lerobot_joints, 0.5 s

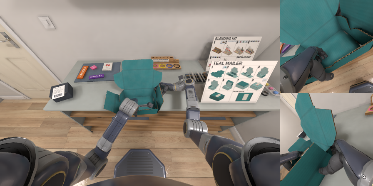R joints 19 40 -8 48 73 -95 -13, 532 -114 60, -51 77 -38, 86 50 -12, 81, tips 13 2 124, 21 102 125, 4 94 125, -13 93 122, -28 93 108. L joints -15 10 -21 109 -14 -91 37, 413 26 19, -8 -6 -99, -100 -5 8, 61, tips 15 -8 124, 21 -83 125, 4 -84 124, -12 -77 122, -27 -79 109. Torso joints 553. Base. Head 0 52. Camera 107 -2 607, 61 0 -79, 0 -100 0
{"right_j1.pos": 19.1, "right_j2.pos": 39.9, "right_j3.pos": -8.5, "right_j4.pos": 48.4, "right_j5.pos": 73.3, "right_j6.pos": -94.8, "right_j7.pos": -12.6, "right_grip.pos": 84, "right_thumb_x.pos": 12.9, "right_thumb_y.pos": 2.1, "right_thumb_z.pos": 124.3, "right_index_x.pos": 20.6, "right_index_y.pos": 101.7, "right_index_z.pos": 125.0, "right_middle_x.pos": 4.2, "right_middle_y.pos": 94.0, "right_middle_z.pos": 125.5, "right_ring_x.pos": -12.8, "right_ring_y.pos": 93.1, "right_ring_z.pos": 122.0, "right_little_x.pos": -27.6, "right_little_y.pos": 93.0, "right_little_z.pos": 107.9, "left_j1.pos": -15.5, "left_j2.pos": 10.1, "left_j3.pos": -21.0, "left_j4.pos": 108.9, "left_j5.pos": -14.2, "left_j6.pos": -91.1, "left_j7.pos": 37.5, "left_grip.pos": 64, "left_thumb_x.pos": 15.3, "left_thumb_y.pos": -7.5, "left_thumb_z.pos": 124.1, "left_index_x.pos": 20.9, "left_index_y.pos": -83.5, "left_index_z.pos": 124.8, "left_middle_x.pos": 4.1, "left_middle_y.pos": -83.5, "left_middle_z.pos": 123.7, "left_ring_x.pos": -12.2, "left_ring_y.pos": -77.1, "left_ring_z.pos": 121.9, "left_little_x.pos": -27.4, "left_little_y.pos": -79.5, "left_little_z.pos": 109.2, "t1.pos": 552.7, "forward.pos": 0.0, "left.pos": 0.0, "turn_left.pos": 0.0, "pan.pos": 0.0, "tilt.pos": 52.0}

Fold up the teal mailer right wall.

{"right_j1.pos": 18.9, "right_j2.pos": 38.8, "right_j3.pos": -7.3, "right_j4.pos": 49.5, "right_j5.pos": 73.4, "right_j6.pos": -96.4, "right_j7.pos": 0.9, "right_grip.pos": 35, "right_thumb_x.pos": 16.5, "right_thumb_y.pos": 33.8, "right_thumb_z.pos": 121.7, "right_index_x.pos": 20.6, "right_index_y.pos": 82.6, "right_index_z.pos": 127.7, "right_middle_x.pos": 4.0, "right_middle_y.pos": 85.8, "right_middle_z.pos": 125.0, "right_ring_x.pos": -12.9, "right_ring_y.pos": 92.3, "right_ring_z.pos": 122.0, "right_little_x.pos": -27.6, "right_little_y.pos": 94.3, "right_little_z.pos": 108.0, "left_j1.pos": -15.2, "left_j2.pos": 10.0, "left_j3.pos": -20.6, "left_j4.pos": 107.7, "left_j5.pos": -12.6, "left_j6.pos": -91.7, "left_j7.pos": 37.3, "left_grip.pos": 61, "left_thumb_x.pos": 15.1, "left_thumb_y.pos": -9.3, "left_thumb_z.pos": 124.3, "left_index_x.pos": 20.8, "left_index_y.pos": -83.0, "left_index_z.pos": 125.1, "left_middle_x.pos": 4.1, "left_middle_y.pos": -80.0, "left_middle_z.pos": 125.0, "left_ring_x.pos": -12.2, "left_ring_y.pos": -76.9, "left_ring_z.pos": 121.8, "left_little_x.pos": -27.3, "left_little_y.pos": -79.6, "left_little_z.pos": 109.1, "t1.pos": 552.1, "forward.pos": 0.0, "left.pos": 0.1, "turn_left.pos": 0.0, "pan.pos": -0.1, "tilt.pos": 52.0}
